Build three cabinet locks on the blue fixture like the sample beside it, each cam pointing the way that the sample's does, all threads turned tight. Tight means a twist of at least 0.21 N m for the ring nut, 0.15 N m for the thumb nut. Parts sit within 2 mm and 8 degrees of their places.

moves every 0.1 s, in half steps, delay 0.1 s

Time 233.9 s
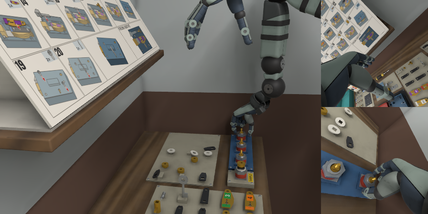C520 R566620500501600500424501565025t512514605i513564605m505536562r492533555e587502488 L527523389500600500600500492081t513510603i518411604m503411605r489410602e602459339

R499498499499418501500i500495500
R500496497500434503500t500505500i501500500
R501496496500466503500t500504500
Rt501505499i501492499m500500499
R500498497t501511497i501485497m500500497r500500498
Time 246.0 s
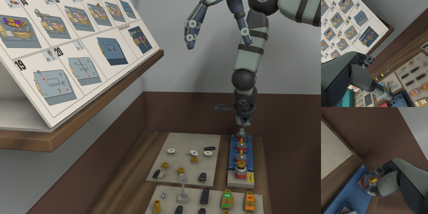C520 R566620500500600500528500596014t509523604i513559605m505537553r492535547e574509474 L527523389500600500600500492081t513510603i518411604m503411605r489410602e603459339

R503500497499512499500t509518495
R503500497500512500500
R503500497500514500500
R503500497500514500500t510518495
R503500497500512500500
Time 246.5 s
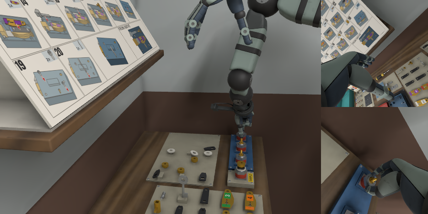C520 R566620500500600500541500591014t509522604i514559605m505538553r492536547e574510475 L527523389500600500600500492081t513510603i518411604m503411605r489410602e603459339

R501500496500512500500
R500500497500514500500t512518495
R500500497500514500500
R501500496499514501500
R501500496499514501500
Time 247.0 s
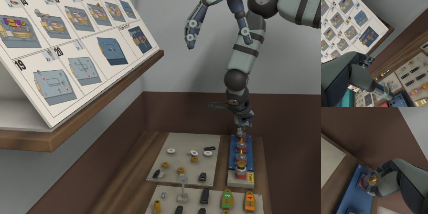C520 R566620499501600500551500586014t509522604i514559605m505538553r492536547e574511475 L527523389500600500600500492081t513510603i518411604m503411605r489410602e603459339

R500500497500514500500
R501498499500494500500t513518494
hold
hold
hold
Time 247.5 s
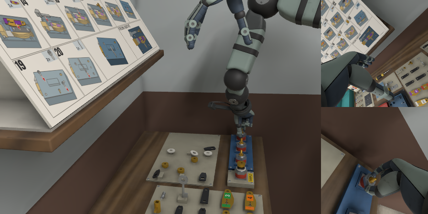C520 R566620499500600500552500586015t511522604i514559605m505538553r492536547e574511475 L527523389500600500600500492081t513510603i518411604m503411605r489410602e602459339

hold
R500500497501510501500
R500500497501516501500
hold
hold
Rt509514496i501486496
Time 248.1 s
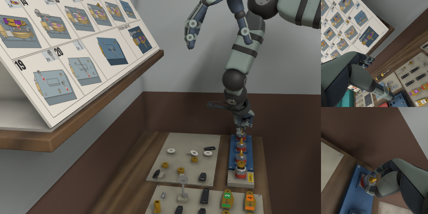C520 R566620499500600500557500582015t511522604i514560605m505538553r492536547e574511475 L527523389500600500600500492081t513510603i518411604m503411605r489410602e602459339

Rt503505499i500495499
Rt500499500i500501500
hold
Rt501499500
Rt501499500i499500500
Rt501497500i500502500
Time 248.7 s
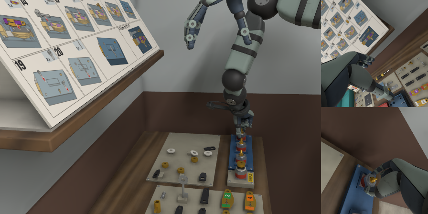C520 R566621499500600500557500582018t510520604i514562605m505538553r492536547e574512475 L527523389500600500600500492081t513510603i518411604m503411605r489410602e602459339

Rt501493500i499504500m500499503r500499502
Rt501494500i499505500m500498506r500498505
Rt501496500i499503500m500498506r500498506
R501494499i499500500m500499506r500499505
R501480499i500498500m500500504r500500504
R501462499i500498500m500501503r500500503
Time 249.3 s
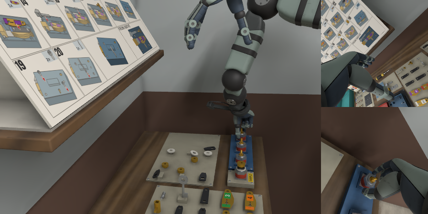C520 R566620499500600500557500582025t512514604i513567606m505536559r492534552e574511475 L527523389500600500600500492081t513510603i518411604m503411605r489410602e603459339

R501444499
R501436499
R503456497m500500501
R503484497
hold
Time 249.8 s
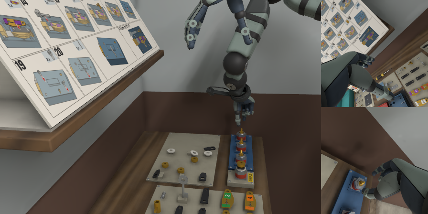C520 R566608499499600500558500582025t512514604i513565606m505537562r492534555e578501476 L527522389500600500600500492081t513510603i518411604m503411605r489410602e603459339

hold
hold
Rt501498501i500503501
Rt501490502i500511501
Rt501482500i500519499
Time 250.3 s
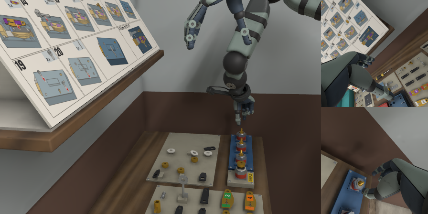C520 R566608499500600500558500582026t512513604i513566606m505537562r492534555e578501476 L527523389500600500600500492081t513510603i518411604m503411605r489410602e603459339

R501498499t500479498i500520497
hold
hold
hold
hold
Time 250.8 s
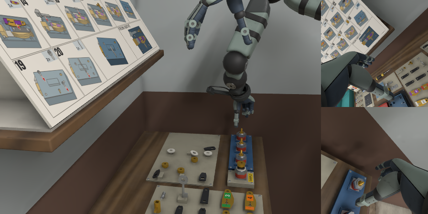C520 R566608499500600500558500582060t512490603i513589604m505537563r492534555e578501476 L527523389500600500600500492081t513510603i518411604m503411605r489410602e603459339

hold
R486496489500498500500t500507501i500491500
R469494477500496500500t500510498i500487496
R449498463500496500500t500513492i500486491
R432506451500496500500t500512488i500489488
R424516446500494500500t500511488i500491491
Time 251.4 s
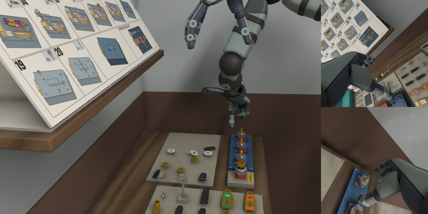C520 R559608495500600500556500583044t512500602i513575600m505537563r492534555e575502471 L527523389500600500600500492081t513510603i518411604m503411605r489410602e602459339

R424524449500494500500t501510493i501490496
R428534450500494500500t501510497i500497499
R434544453501494501500t500503499i500496500
R451548464501494501500t500504500i500497500
R466546474500494500500t500500499i501497499
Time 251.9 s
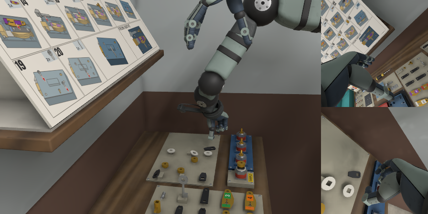C520 R540614482501600500551500586024t513514591i513565592m505537563r492534555e565515454 L527523389500600500600500492081t513510603i518411604m503411605r489410602e603459339

R483528489t500499500i500499500
R496508496t500501500
Rt500501500i500496499m500500499
Rt501500500i500499500m501500500
Rt500501500i500499500m501500500
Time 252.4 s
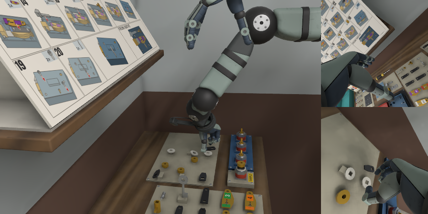C520 R533622478501600500548500587021t513516590i514562592m505537562r492534555e563524449 L527523389500600500600500492081t513510603i518411604m503411605r489410602e603459339

R503498500i500502500m500500501
R504498501t500501500m499500500
R503498503i500501500
hold
hold
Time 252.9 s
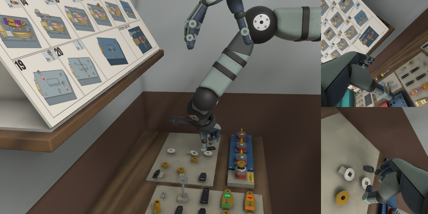C520 R533622478500600500548500587020t513517590i514562591m505537562r492534555e563523449 L527523389500600500600500492081t513510603i518411604m503411605r489410602e603459339

hold
R503512494
R503524492
R503524494
R501514499
R501506499
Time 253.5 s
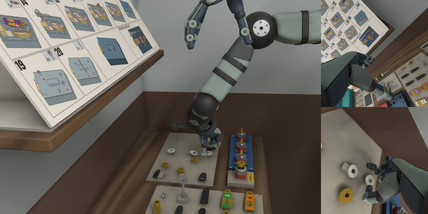C520 R533626477500600500549500587020t514517590i514562591m505537562r492534555e563527448 L527523389500600500600500492081t513510603i518411604m503411605r489410602e603459339

R501500499
hold
Rt500502500i500498500
Rt501505500i501495500
hold
Ri500495500
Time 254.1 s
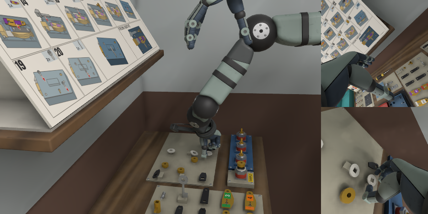C520 R533627477500600500548500587019t514518590i514561591m505537562r492534555e563528448 L527523389500600500600500492081t513510603i518411604m503411605r489410602e603459339

Rt500502500i500495500
Rt500502500
Rt499499499i500499499
Rt500502498i501497498m500500498r500500498
R501498499m501500497
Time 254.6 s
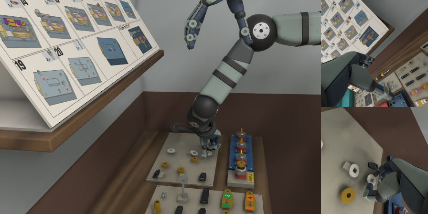C520 R533627477500600500548500587013t514521591i514556592m505536562r492534555e563528448 L527523389500600500600500492081t513510603i518411604m503411605r489410602e603459339

R501488499t501504499i501496499r500500497
R504474499m500500497
R517454500t500503499m500500497r500500498
R535442502r500500498
R559444503
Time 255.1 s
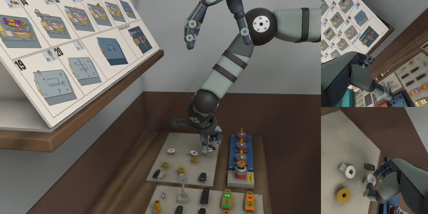C520 R535622478500600500548500587012t515522591i515556592m505537558r492534552e563522450 L527523389500600500600500492081t513510603i518411604m503411605r489410602e603459339

R583456505i500495498m500500498r500500498
R595472505
R593490506500500500500
R569506505m500501498r500501499
R544514502
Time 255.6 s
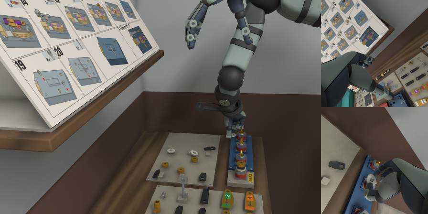C520 R553613479500600500549500587012t515522591i514556592m505537555r492534550e569506462 L527522389500600500600500492081t513510603i518411604m503411605r489410602e603459339

R521512499
hold
hold
hold
R503498500
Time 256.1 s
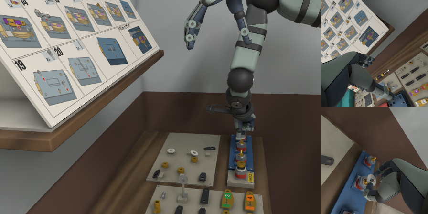C520 R561615480500600500549500587013t515522591i514556592m505538554r492535549e570507464 L527523389500600500600500492081t513510603i518411604m503411605r489410602e602459339

hold
R501498499503502503500
R503500497508504506500
R504504499508504506500
R504506499506504503500
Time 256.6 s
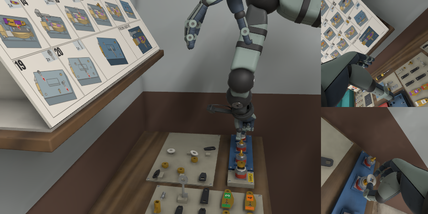C520 R562615480498600503550498586013t515522591i514556592m505538554r492535549e569508463 L527523389500600500600500492081t513510603i518411604m503411605r489410602e603459339

R503508497
R501508499
R501508499
R501508499
R501508499
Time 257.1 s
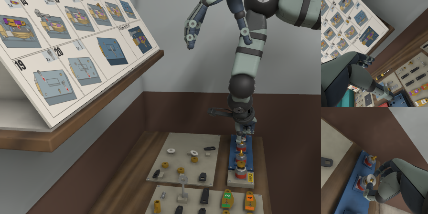C520 R562618480497600505552497585013t515522591i514556592m505538554r492535549e568510462 L527523389500600500600500492081t513510603i518411604m503411605r489410602e603459339

R503508500
R503508500
R501508499
R501506499
hold
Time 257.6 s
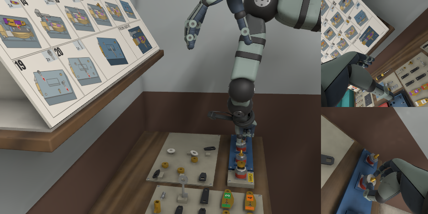C520 R562621480497600505552497585013t515522591i514556592m505538554r492535549e568513462 L527523389500600500600500492081t513510603i518411604m503411605r489410602e603459339

R503498500
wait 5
Rt499502499i500497499
Rt500501500i500499500
Rt500499500i500501500
hold
Rt500498500i500502500
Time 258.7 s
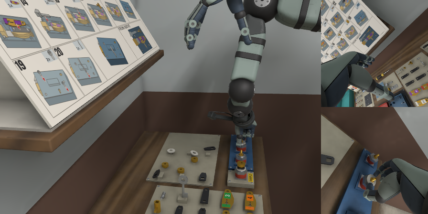C520 R562621480497600505552497585013t515521591i514556592m505538554r492535549e568513462 L527523389500600500600500492081t513510603i518411604m503411605r489410602e603459339

Rt500498500i500502500
Rt499495500i499505500
Rt499496500i499505500m500499504r500499503
Rt499498500m500499506r500499505
Rm500499506
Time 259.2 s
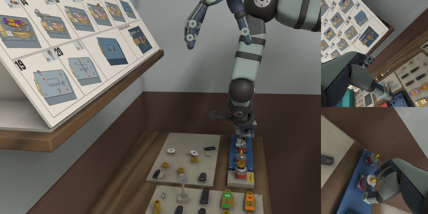C520 R562621481497600505552497585021t514516591i514561592m505537556r492534550e568513462 L527523389500600500600500492081t513510603i518411604m503411605r489410602e603459339

R501490499m500500505r500500504
R501474499i500499500
R484468498500496500500
R449478502499486499500m500500501
R419488506500478497500
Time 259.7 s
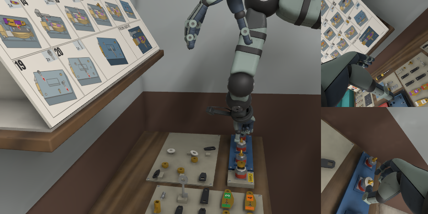C520 R559616481497600505550497587020t513516591i514562592m505536562r492534555e568509462 L527523389500600500600500492081t513510603i518411604m503411605r489410602e603459339

R407498508500476497500
R404502508499476499500
R405504506499476499500
R407504508499476499500i500501500
R408508509497476500500
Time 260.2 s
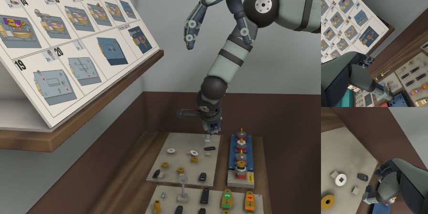C520 R533616483499600503529497596020t513516591i514561592m505536562r492534555e565514453 L527523389500600500600500492081t513510603i518411604m503411605r489410602e603459339

R408512509497474500500
R407516511499474499500
R414518509499476499500
R429520508499476501500i500499500
R452516505499480501500
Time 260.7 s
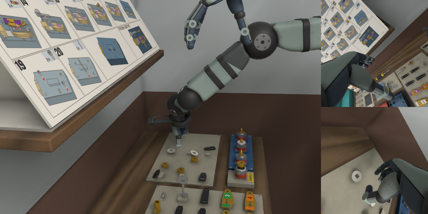C520 R508621485501600501505499600020t513517591i514562592m505536562r492534555e562532445 L527523389500600500600500492081t513510603i518411604m503411605r489410602e603459339

R479506501499490501500
hold
R503496500500500503500
hold
hold
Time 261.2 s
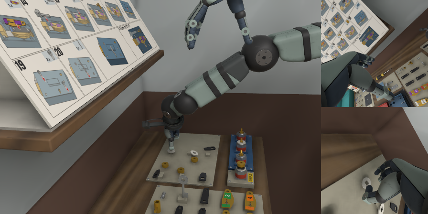C520 R503622485500600500498500600020t513517591i514561592m505536562r492534555e563540444 L527522389500600500600500492081t513510603i518411604m503411605r489410602e603459339

R506510497
R506522494
R506522494
R504514499
R504506499
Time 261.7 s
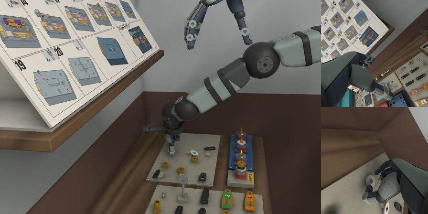C520 R503627484500600500498500600020t513517591i514561592m505536562r492534555e564544443 L527523389500600500600500492081t513510603i518411604m503411605r489410602e603459339

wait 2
Rt500502500i500498500
Rt501505500i501495500
Ri501495500
Rt501504500i501495500
Ri500495500
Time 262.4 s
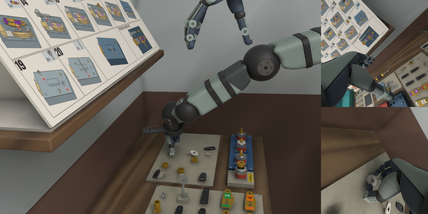C520 R503627484500600500498500600015t514520591i514557592m505536562r492534555e564546443 L527523389500600500600500492081t513510603i518411604m503411605r489410602e603459339

Rt500498499i500499499
Rt499501498i500497498m500500499r500500499
Rt500502498i501497498m500500497r500500497
R504496499t500503499i501496499
R504486499t500502500i500497500m500500497
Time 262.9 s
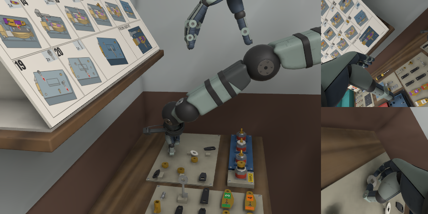C520 R503627484500600500498500600014t514520590i515555591m505536562r492534555e564546443 L527523389500600500600500492081t513510603i518411604m503411605r489410602e603459339

R508474500i500497499m500500497r500500498
R527460504r500501498
R548450509
R572452513
R592464516
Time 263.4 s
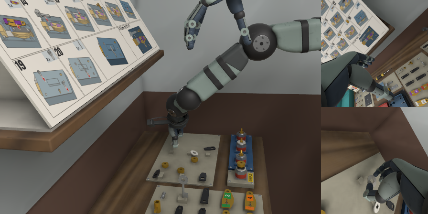C520 R508620486499600500498500600013t514521591i514555592m505536557r492535551e562530447 L526523389500600500600500492081t513510603i518411604m503411605r489410602e603459339

R600474516i501496499
R602482518
R600488519t500502498i501495498m500501499r500500499
R602492521t500504498i501494497m500501498
R602494521r500501498
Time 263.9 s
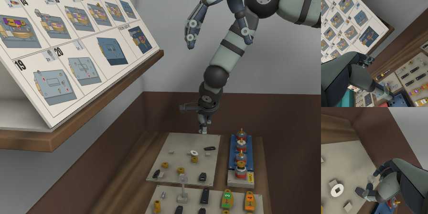C520 R531614491499600500499500600013t514521591i515555592m505536557r492535551e569508461 L527523389500600500600500492081t513510603i518411604m503411605r489410602e603459339

R602496521i501494498
R600500522m500500499
R593504520
R572510513
R547512507
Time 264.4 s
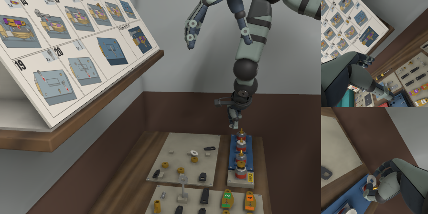C520 R560613499500600500499500600013t515521591i515556592m505537555r492536548e576501472 L527523389500600500600500492081t513510603i518411604m503411605r489410602e603459339

R523508503t499502499i500495498m500500501r500500501
Rr500499501
Rm500500502r500499502
Rt500502499
hold
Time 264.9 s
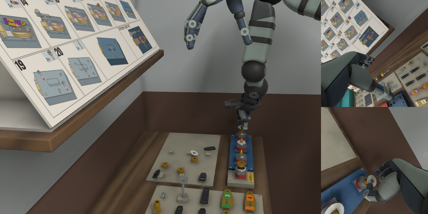C520 R566615500500600500500500600013t514521591i514556592m505537555r492535549e577502475 L527523389500600500600500492081t513510603i518411604m503411605r489410602e602459339

hold
R500500497
hold
hold
hold
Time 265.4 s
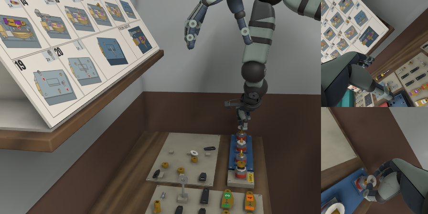C520 R566616500500600500500500600013t515521591i514555592m505537556r492535550e577503475 L527523389500600500600500492081t513510603i518411604m503411605r489410602e602459339

R501498499500498503500
R501500499499496504500
R503502500
R501506501
R501510499
R501510496
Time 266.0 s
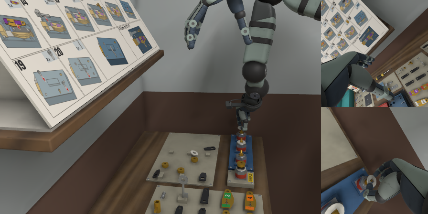C520 R566617500498600499498501600013t515521591i514555592m505537556r492535550e577503476 L527523389500600500600500492081t513510603i518411604m503411605r489410602e603459339

R500508497
R501508499
R503510497
R503510497
R501506499
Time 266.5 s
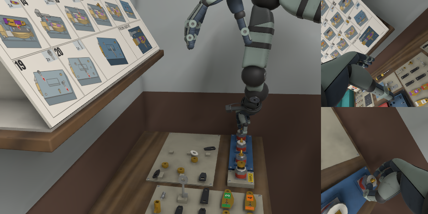C520 R566620500498600499498501600013t515521591i514555592m505537556r492535550e576506475 L527523389500600500600500492081t513510603i518411604m503411605r489410602e602459339

hold
R501498499
hold
hold
hold
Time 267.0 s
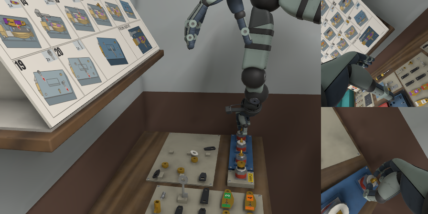C520 R566620500498600499498501600013t515521591i514555592m505537556r492535550e575507475 L527523389500600500600500492081t513510603i518411604m503411605r489410602e602459339

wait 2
Rt499501499i500497499
Rt500501500i500499500
Rt500499500i500501500
hold
Rt500498500i500502500
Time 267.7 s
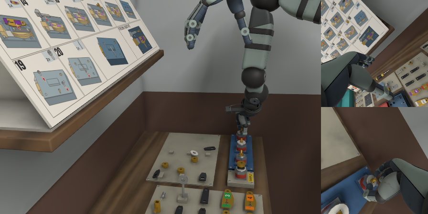C520 R566620500498600499498501600014t514521591i514556592m505537556r492535550e575507475 L527523389500600500600500492081t513510603i518411604m503411605r489410602e602459339

Rt500497500i500504500m500500502r500500501
Rt499495499i499506499m500499503r500499503
Rt499497499m500499504r500499504
Rm500500504
Rm500500503r500500502
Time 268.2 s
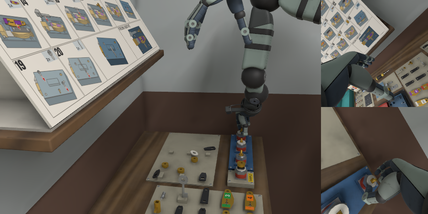C520 R566620500498600499498501600021t514516590i514562591m505536560r492534554e575507475 L527523389500600500600500492081t513510603i518411604m503411605r489410602e602459339

R500490497t500501500
R499474496r500500501
R487466490501504504500
R462476479503514509500
R438488468501520513500
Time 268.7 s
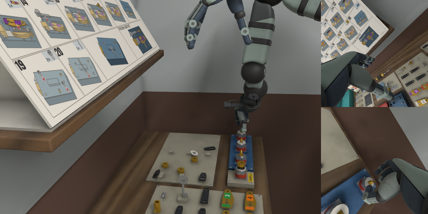C520 R563616499496600500500500600021t514517590i514562591m505537562r492534555e576503475 L527523389500600500600500492081t513510603i518411604m503411605r489410602e602459339

R431498464503522514500i500499500
R428502464503522514500i500500501
R430506466501522516500i500500501
R432506466501522516500i500501500
R434508467501522516500i500500499
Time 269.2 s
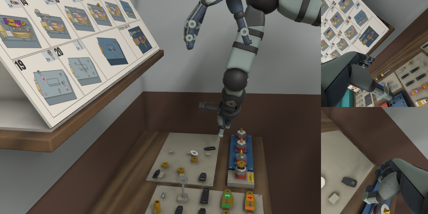C520 R543616490483598504521500598020t514517590i514562592m505537562r492534555e570507464 L526523389500600500600500492081t513510603i518411604m503411605r489410602e602459339

R434512467498522516500
R434518467498522516500i500499500
R439522470500522517500
R452524477500520517500
R469520483497516514500
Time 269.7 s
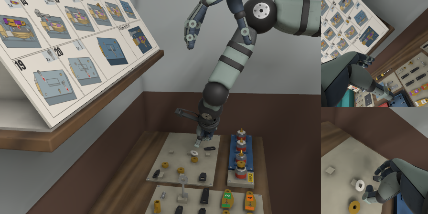C520 R525621481470595508540505591020t514517590i514562592m505537562r492534555e564518455 L527523389500600500600500492081t513510603i518411604m503411605r489410602e603459339

R489508491499510507500
R500500497
hold
hold
R501502501494496491500
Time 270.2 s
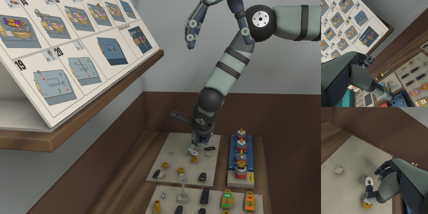C520 R522623480466594509546508589020t514517590i514562592m505537562r492534555e563523452 L527523389500600500600500492081t513510603i518411604m503411605r489410602e603459339

R503508503489496480500
R503514503489496477500
R501518501492498483500
R501518501
R501514499
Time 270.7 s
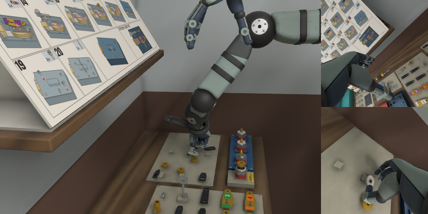C520 R522627480480598501544508589020t514517590i514562592m505537562r492534555e563527452 L527523389500600500600500492081t513510603i518411604m503411605r489410602e603459339

hold
hold
R503498500t500502500i500498500
Rt501505500i501495500
hold
Ri501495500
